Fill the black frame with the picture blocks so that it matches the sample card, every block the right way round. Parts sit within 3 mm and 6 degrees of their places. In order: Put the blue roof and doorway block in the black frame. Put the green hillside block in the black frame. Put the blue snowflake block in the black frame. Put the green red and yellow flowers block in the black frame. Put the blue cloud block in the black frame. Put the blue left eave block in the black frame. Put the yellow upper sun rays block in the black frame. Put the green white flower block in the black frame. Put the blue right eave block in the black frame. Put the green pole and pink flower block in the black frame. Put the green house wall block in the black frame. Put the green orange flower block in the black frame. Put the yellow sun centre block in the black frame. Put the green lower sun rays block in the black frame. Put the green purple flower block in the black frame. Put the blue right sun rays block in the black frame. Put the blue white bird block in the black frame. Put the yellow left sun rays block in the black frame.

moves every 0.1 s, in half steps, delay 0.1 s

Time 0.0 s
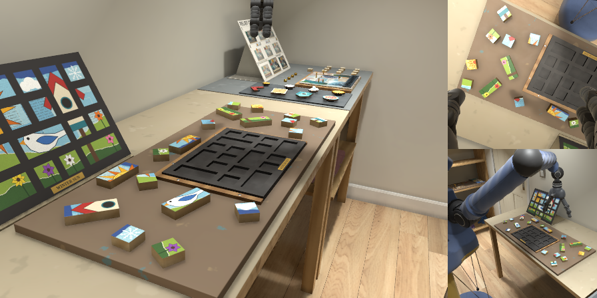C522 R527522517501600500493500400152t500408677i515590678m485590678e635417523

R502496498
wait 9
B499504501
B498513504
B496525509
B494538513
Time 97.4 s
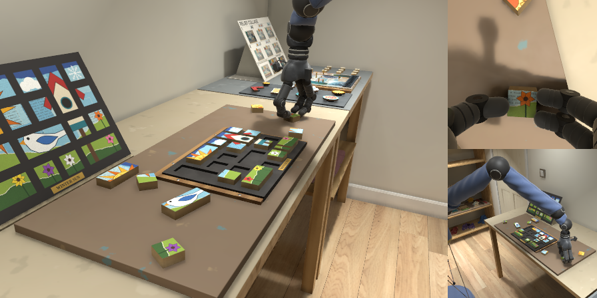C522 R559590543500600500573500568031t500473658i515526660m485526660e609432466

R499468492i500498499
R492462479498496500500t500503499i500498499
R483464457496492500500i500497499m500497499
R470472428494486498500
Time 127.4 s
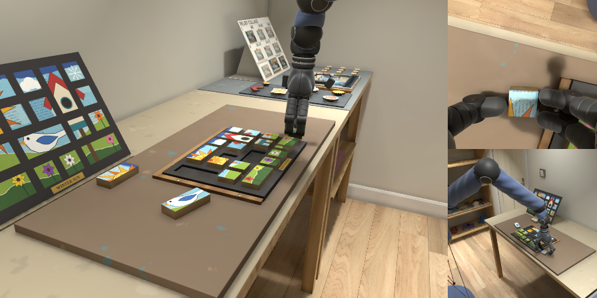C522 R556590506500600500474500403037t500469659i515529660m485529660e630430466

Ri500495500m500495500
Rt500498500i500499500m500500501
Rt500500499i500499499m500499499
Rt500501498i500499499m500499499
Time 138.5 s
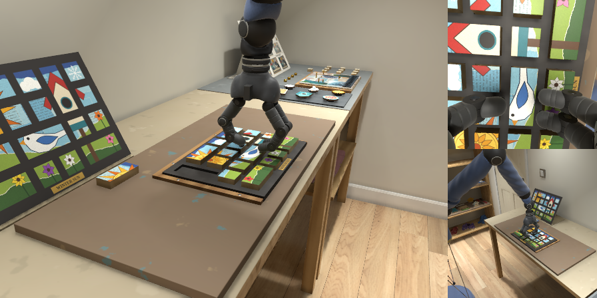C522 R520583460502600500591498458038t500469659i515529660m485529660e594416453

R405494463498502500500e425522492
R386494455498502502500e411528487
R380494451500502502500
R378496451
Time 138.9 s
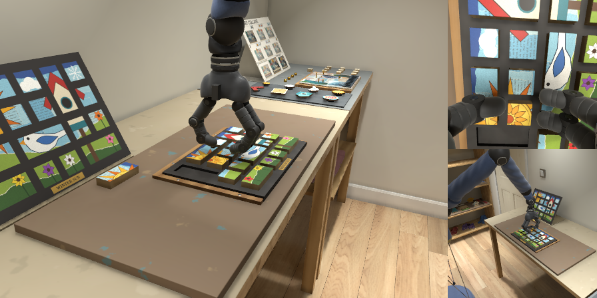C522 R499582453502600500590498457038t500469659i515530660m485530660e576420449

R378496451500502504500
R376498452
R378502451500502504500
R382506455500502504500
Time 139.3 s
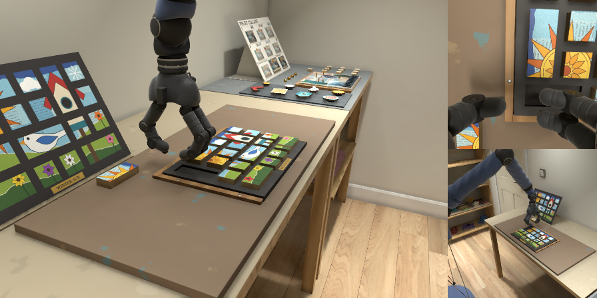C522 R472583443502600500590498456038t500469659i515530660m485530660e555425440

R394512458e417546466
R421516470498502504500e441554489
R450520482e460548499
R477518492e476534504
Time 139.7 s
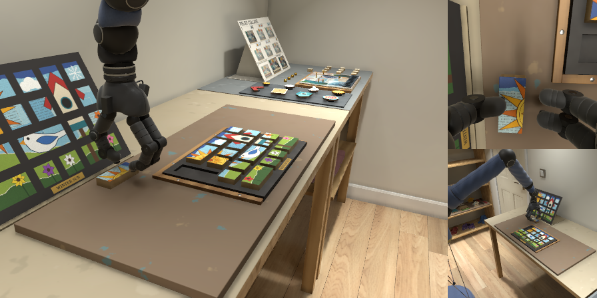C522 R453586436501600500589499455038t500469659i515530660m485530660e543431435

R496516496e484524503
Re492518505
hold
R502496498
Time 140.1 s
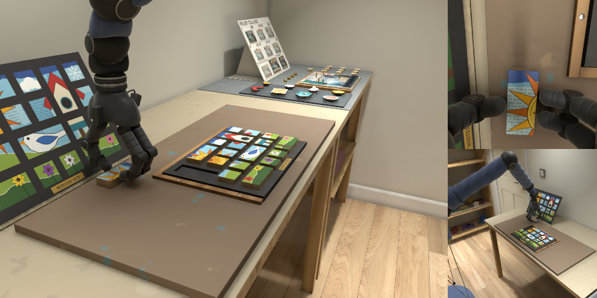C522 R450590435500600500589500454038t500469659i515530660m485530660e540435435

hold
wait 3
R504496500
hold
hold
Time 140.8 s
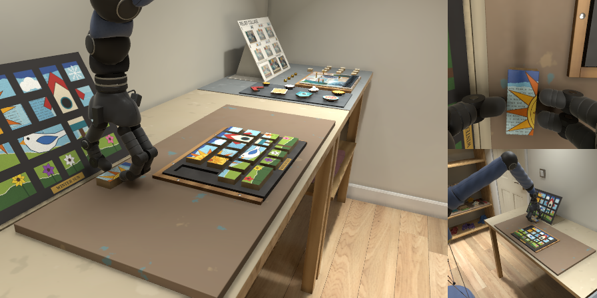C522 R450590435500600500589500454038t500469659i515530660m485530660e541435436

hold
R500494498
hold
R502494500
hold
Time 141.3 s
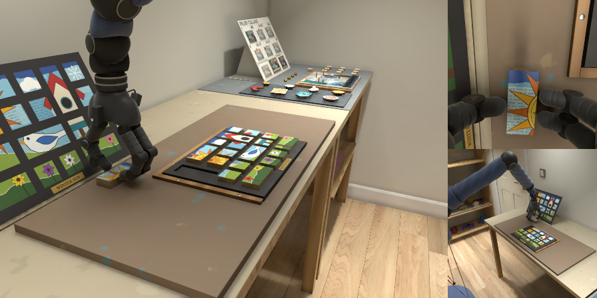C522 R450589435500600500589500454038t500469659i515530660m485530660e541435436

hold
R502496498
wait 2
Rt500506500i500495500m500495500
hold
Ri500495500m500495500
